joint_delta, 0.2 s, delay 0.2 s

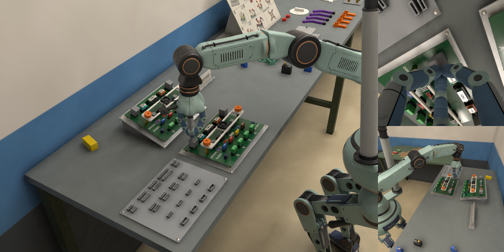R joints -66 53 35 -10 87 108, 279 606 74, -1 1 -100, 73 -68 -1, 1, tips 0 -7 146, 8 4 147, -8 4 147. Torso joints 154. Base. Camera -500 1229 820, 64 -50 -59, -65 -76 -6

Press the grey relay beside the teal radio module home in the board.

R502508518497479498499t500501500i498499499m502499499 B500500500
